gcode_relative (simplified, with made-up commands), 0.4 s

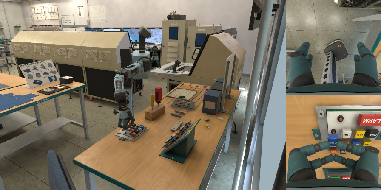R -47 -768 57, 18 -11 -98, 52 85 0, 11, tips 19 -14 110, 19 13 108, -19 6 109, -19 -6 109. L 200 470 197, 0 0 -100, 86 -50 0, 112, tips 19 66 131, 19 -66 131, -19 -66 131, -19 66 131. Base. Camera 56 -1888 703, 0 94 -35, 100 0 -1

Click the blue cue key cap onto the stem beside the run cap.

T1 G91 G1 X-0.4 Y0.8 Z-21.4 A0.0 B0.0 C0.0 S0.0
T1 M100 (thumb) 0.0 3.5 -3.1
T1 M100 (index) 0.0 -4.0 -3.4
T1 M100 (middle) 0.0 -3.8 -3.3
T1 M100 (ring) 0.0 4.1 -4.2
